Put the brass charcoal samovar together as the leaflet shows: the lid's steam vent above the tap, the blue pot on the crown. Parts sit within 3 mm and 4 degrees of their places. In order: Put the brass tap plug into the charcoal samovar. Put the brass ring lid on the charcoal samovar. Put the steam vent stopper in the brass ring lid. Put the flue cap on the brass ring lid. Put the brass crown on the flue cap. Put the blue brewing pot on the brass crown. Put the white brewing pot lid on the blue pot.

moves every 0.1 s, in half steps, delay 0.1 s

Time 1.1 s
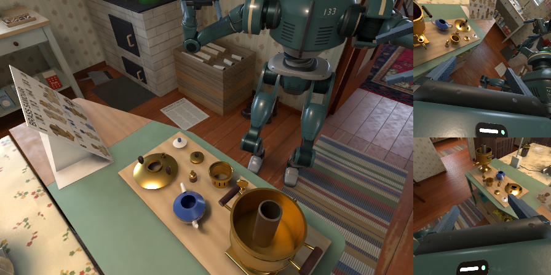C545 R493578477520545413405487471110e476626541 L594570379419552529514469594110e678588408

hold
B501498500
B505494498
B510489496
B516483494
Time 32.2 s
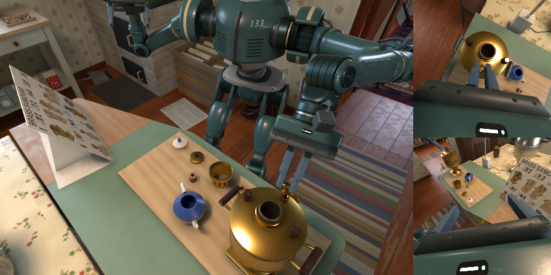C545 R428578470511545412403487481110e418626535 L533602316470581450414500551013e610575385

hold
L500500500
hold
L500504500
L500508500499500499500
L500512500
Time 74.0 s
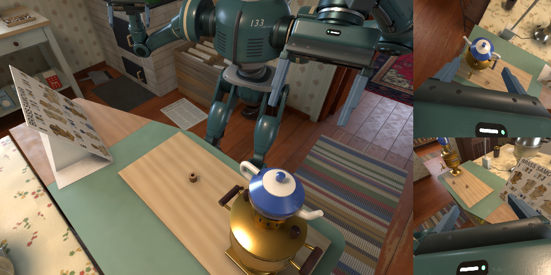C545 R428578470511545412403487481110e418626535 L536562327471581449414501550099e604559388

L513490522
L505496507
hold
hold
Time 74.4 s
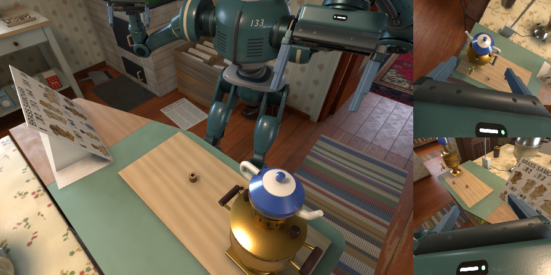C545 R428578470511545412403487481110e418626535 L538560331471581450414500550110e607558390

hold
hold
hold
hold
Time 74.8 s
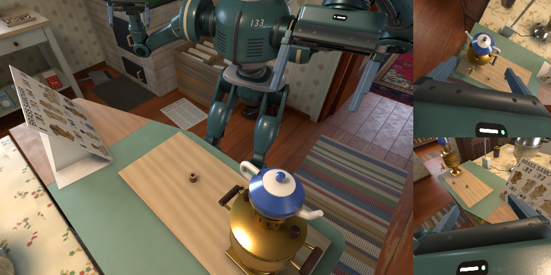C545 R428578470511545412403487481110e418626535 L538560331471582450414500551110e607558390

hold
hold
hold
hold
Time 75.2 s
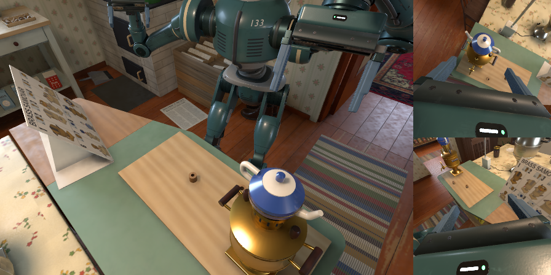C545 R428578470511545412403487481110e418626535 L538560331471582450414500551110e607558390

done
